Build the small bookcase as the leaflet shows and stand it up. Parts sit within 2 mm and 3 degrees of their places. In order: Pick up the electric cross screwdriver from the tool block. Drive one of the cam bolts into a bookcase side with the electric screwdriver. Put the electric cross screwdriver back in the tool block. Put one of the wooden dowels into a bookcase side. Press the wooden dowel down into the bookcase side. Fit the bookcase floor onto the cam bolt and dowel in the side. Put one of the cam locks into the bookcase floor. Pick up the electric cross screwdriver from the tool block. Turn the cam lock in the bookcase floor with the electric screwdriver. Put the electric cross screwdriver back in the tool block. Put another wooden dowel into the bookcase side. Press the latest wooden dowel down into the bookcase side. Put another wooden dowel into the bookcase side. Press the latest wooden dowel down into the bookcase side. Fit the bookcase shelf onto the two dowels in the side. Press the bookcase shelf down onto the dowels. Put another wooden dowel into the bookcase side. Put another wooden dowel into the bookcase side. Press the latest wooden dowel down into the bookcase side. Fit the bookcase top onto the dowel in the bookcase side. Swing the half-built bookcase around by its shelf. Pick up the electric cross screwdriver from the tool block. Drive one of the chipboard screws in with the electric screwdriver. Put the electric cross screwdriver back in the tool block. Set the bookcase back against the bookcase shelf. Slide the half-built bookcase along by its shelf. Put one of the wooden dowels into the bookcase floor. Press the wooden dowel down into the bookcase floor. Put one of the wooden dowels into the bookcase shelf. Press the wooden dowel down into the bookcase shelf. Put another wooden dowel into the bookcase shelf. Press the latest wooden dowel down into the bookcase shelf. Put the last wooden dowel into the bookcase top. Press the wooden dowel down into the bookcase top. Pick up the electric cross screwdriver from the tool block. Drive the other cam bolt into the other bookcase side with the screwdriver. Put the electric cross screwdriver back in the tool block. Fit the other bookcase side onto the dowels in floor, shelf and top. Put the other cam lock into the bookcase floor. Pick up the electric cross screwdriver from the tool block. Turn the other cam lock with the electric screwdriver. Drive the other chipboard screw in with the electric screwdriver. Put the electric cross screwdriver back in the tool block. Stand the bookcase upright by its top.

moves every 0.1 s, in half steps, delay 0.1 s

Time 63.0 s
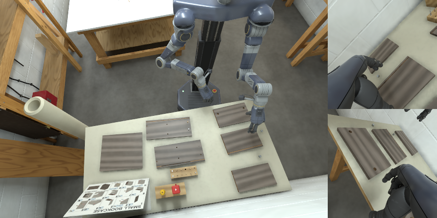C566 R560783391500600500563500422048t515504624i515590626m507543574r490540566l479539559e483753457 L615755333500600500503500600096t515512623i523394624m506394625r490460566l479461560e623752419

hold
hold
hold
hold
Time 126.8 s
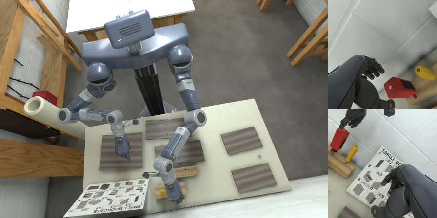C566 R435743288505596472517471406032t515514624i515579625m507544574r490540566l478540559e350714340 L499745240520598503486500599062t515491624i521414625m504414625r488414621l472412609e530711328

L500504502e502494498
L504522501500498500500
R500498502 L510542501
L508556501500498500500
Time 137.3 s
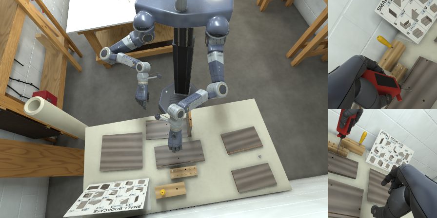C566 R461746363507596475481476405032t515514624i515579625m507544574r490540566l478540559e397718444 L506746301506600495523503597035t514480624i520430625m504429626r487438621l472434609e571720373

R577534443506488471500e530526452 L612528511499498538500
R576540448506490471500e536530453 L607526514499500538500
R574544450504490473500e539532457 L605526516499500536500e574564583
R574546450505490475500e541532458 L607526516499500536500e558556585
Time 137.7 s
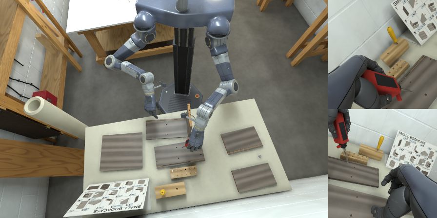C566 R478754351529594481485485402032t515514624i515579625m507544574r490540566l478540559e404724433 L529753304477597494521511597035t514480624i520430625m504429626r487438621l472434609e591736390

R576546449505490475500e543528458 L609530516499500536500e541550583
R576548449504490473500e545526460 L607532514499498538500e526542577
R573554454504490473500e544524466 L602538521499500538500
R570560462504490473500e543522472 L597542529499500536500
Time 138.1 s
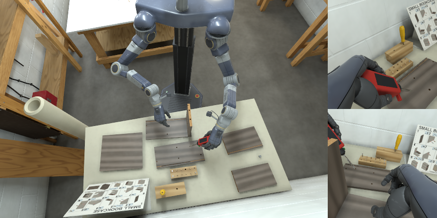C566 R496765340548587488491492401032t515514624i515579625m507544574r490540566l478540559e414729425 L551760307450587493516517597035t514480624i520430625m504429626r487438621l472434609e597746408

R562574480504488471500e538524483 L590548538499500536500
R552584495504488469500e529520490 L582552543499500536500
R541578503504490473500 L568546539498500533500
R533568506505492477500 L555538535497500527500
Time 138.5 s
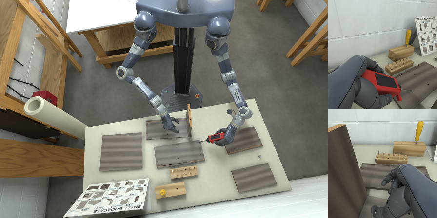C566 R509782337566575497499497400032t515514624i515579625m507544574r490540566l478540559e421733421 L569771315429570492510522597035t514480624i520430625m504429626r487438621l472434609e596752419

R533562508503492479500e514452440 L547536532499502524500
R525548507502494486500e520404405 L533536532499502522500
R510534499503498490500e539388400 L515534534501500520500
R506524497503500492500e552418424 L505532538500500518500
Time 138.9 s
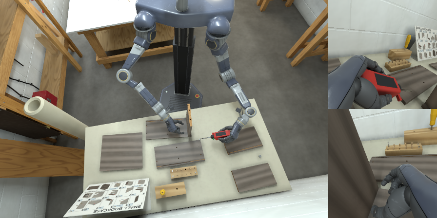C566 R514793337574567502503499400032t515514624i515579625m507544574r490540566l478540559e426716404 L576779321418556492507524597035t514480624i520430625m503429626r487438621l472434609e594754423

R508518503501498492500 L500534542499500520500
R507510505 L490548558499500526500
R501504506 L479558569500500530500
L478554563498500529500
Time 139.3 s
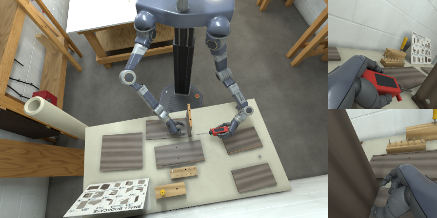C566 R516796337576564503504500400032t515514624i515579625m507544574r490540566l478540559e431712399 L574789333409539491502525597035t514480624i520430625m503429626r487438621l472434609e588757428

L482540549499500522500
L491520525500502512500t506451478r503505499
hold
L500496502
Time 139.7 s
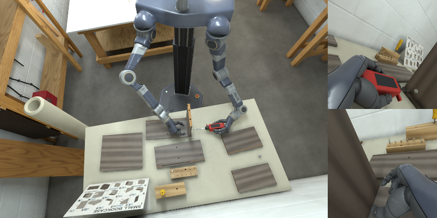C566 R516796337576565503504500400032t515514624i515579625m507544574r490540566l478540559e431712399 L571795339405529491499526597035t515480624i520430625m504429626r487438622l472434609e586758429

Lr502502499
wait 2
R499496504 L496496503r502504499
hold
L496496503
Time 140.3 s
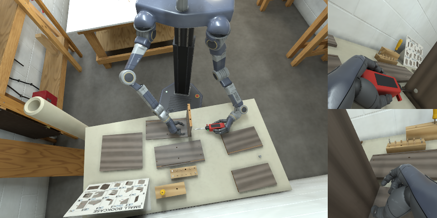C566 R516795338576565503504500400032t515514624i515579625m507544574r490540566l478540559e431712399 L571795339405529492500526597035t515480624i520430625m504429626r487437622l472434609e586758429

hold
hold
hold
R496496499493494505500e502496498
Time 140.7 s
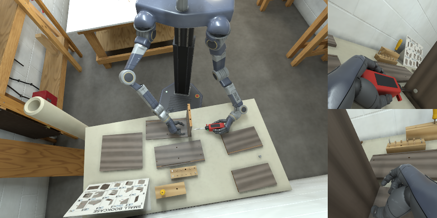C566 R516795337576565503504500400032t515514624i515579625m507544574r490540566l478540559e431712399 L571794339405529492500525597035t515480624i520430625m504429626r487438622l472434609e586758429

R489492491487490512500
R484490486482486517500e501486494
R482490484477482521500e505482491
R480490483477482521500
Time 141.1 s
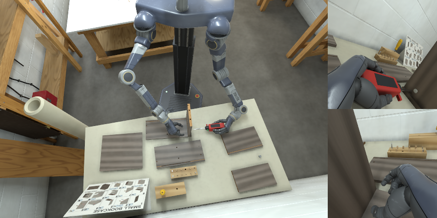C566 R512794334568574501515488402032t515514624i515579625m507544574r490540566l478540559e431710398 L571794339405529492500525597035t515480624i520430625m504429626r487438622l472434609e586758429

R481490482477482521500
R482490484477482523500
R478488483477482523500
R475488481477482523500e501484494
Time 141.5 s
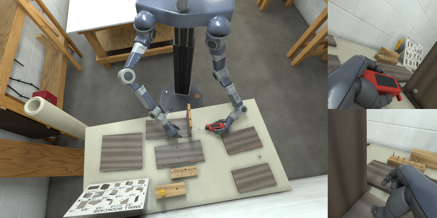C566 R508793329554584496531475408032t515514624i515579625m507544574r490540566l478540559e432705396 L571794339405529492500525597035t515480624i520430625m504429626r487438622l472434609e586758429

R475490481477482523500e501488496
R475490481479484523500
R475488481477484523500
R475488479477482523500
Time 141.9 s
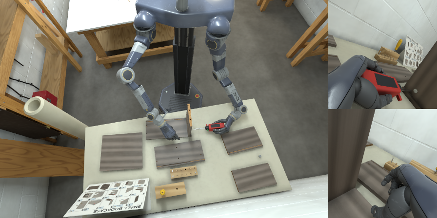C566 R502791324539591487548468419032t515514624i515579625m507544574r490540566l478540559e431702396 L571794339405529492500525597035t515480624i520430625m504429626r487438622l472434609e586758429

R473486477479482525500
R473486479479484525500
R473486479479484525500e500488498
R473484477479482525500e502490498
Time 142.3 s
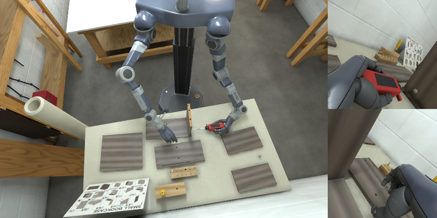C566 R496788319524594477565467431032t515514624i515579625m507544574r490540566l478540559e432698395 L571794339405529492500526597035t515480624i520430625m504429626r487438622l472434609e586758429

R471484478479484525500e505484495
R471484480479484525500e505482495
R471482478479484527500
R469478476481484527500
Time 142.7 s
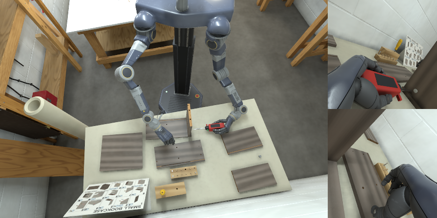C566 R489785312509593464579471445032t515514624i515579625m507544574r490540566l478540559e432694394 L571794339405529492500525597035t515480624i520430625m504429626r487438622l472434609e586758429

R469480478481484527500
R469480478481484527500e500490500
R469478476481484527500e500492500
R466476474481484527500e506486497
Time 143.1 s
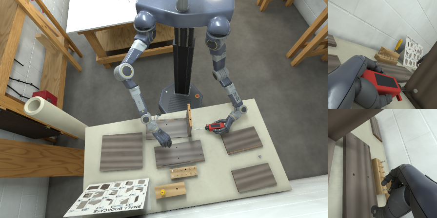C566 R481780306495587452589482459032t515514624i515579625m507544574r490540566l478540559e432691394 L571794339405529492500525597035t515480624i520430625m504429626r487438622l472434609e586758429

R469476476481484527500e509484495
R469474476481484527500e506486497
R467472476482484529500e502488500
R467472476482486529500
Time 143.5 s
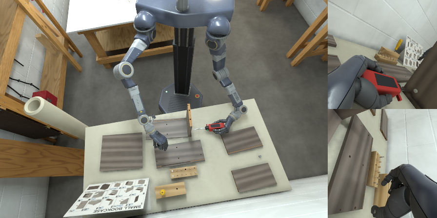C566 R474775300484578439596498472032t515514624i515579625m507544574r490540566l478540559e433687393 L571794339405529492500525597035t515480624i520430625m504429626r487438622l472434609e586758429

R467470476482486529500 Lt504452478m501523489
R467468478484486528500
R467466476484486528500
R467466476484486530500
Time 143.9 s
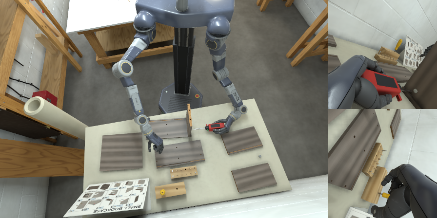C566 R467767293476564427597516482032t515514624i515579625m507544574r490540566l478540559e433683393 L571794339405529492500525597035t514480624i520430625m503429625r487437622l472434609e586758429

R464466475482490529500
R460464471479504521500
R453462466476516513500
R451460466475522509500
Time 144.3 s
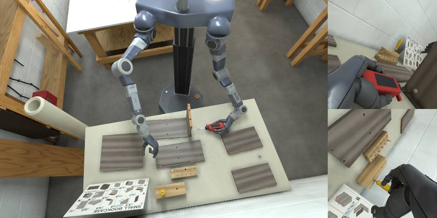C566 R457759286465548419593529477032t515514624i515579625m507544574r490540566l478540559e433682394 L571794339405529492500525597035t514480624i520430625m503429625r487437622l472434609e586758429

R452460470473526508500
R450458474473526508500
R449456479473524508500
R449452481473524510500
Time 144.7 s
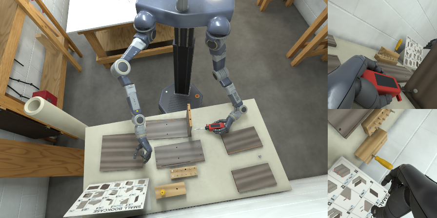C566 R446749279447529420585528454032t515514624i515579625m507544574r490540566l478540559e428687395 L571794339405529492500525597035t514480624i520430625m503429625r487437622l472434609e586758429

R450452487473526510500
R451450492473526508500
R451450498473524508500
R452448502473524508500
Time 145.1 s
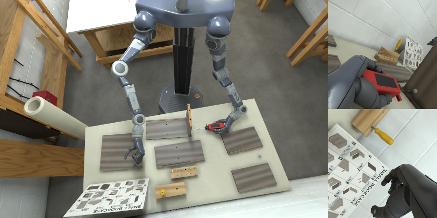C566 R434738277431510428572522434032t515514624i515579625m507544574r490540566l478540559e426692397 L571794339405529492500525597035t514480624i520430625m503429625r487437622l472434609e586758429

R454450506475524507500
R461456507479520507500
R471466508483516506500
R485480506
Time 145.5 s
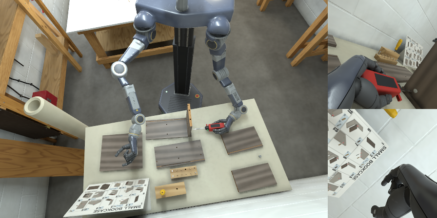C566 R425728278421495439560514421032t515514624i515579625m507544574r490540566l478540559e425694398 L571794339405529492500525597035t514480624i520430625m503429625r487437622l472434609e586758429

hold
hold
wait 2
R512514511503502492500
R525530521508502481500
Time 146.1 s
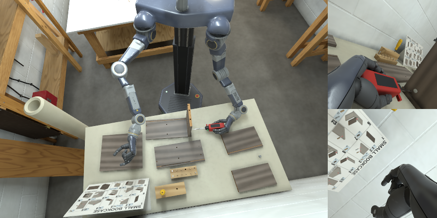C566 R425728279420495440559513420032t515514624i515579625m507544574r490540566l478540559e425694398 L571794339405529492500525597035t514480624i520430625m503429625r487437622l472434609e586758429

R536542527510500470500e496504503
R536546531510502466500
R539548533512504466500
R540550531514504466500
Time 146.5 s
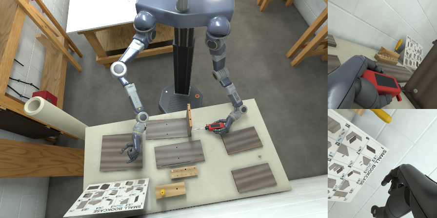C566 R433739284421517441560505420032t515514624i515579625m507544574r490540566l478540559e424696399 L571794339405529492500526597035t514480624i520430625m503429625r487437622l472434609e586758429

R542550531514504466500
R542550531514504466500
R542546531514504466500e502512502
R543546533514506466500e506514499 Lt506452478
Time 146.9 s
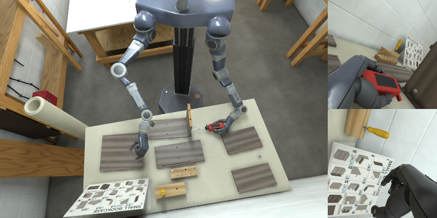C566 R443751290427543447558498419032t515514624i515579625m507544574r490540566l478540559e423700400 L571794339405529492500525597035t514480624i520430625m503429625r487437622l472434609e586758429

R543546533514506466500e504518501
R543544533516504466500
R541542533516506466500
R541540535514506466500
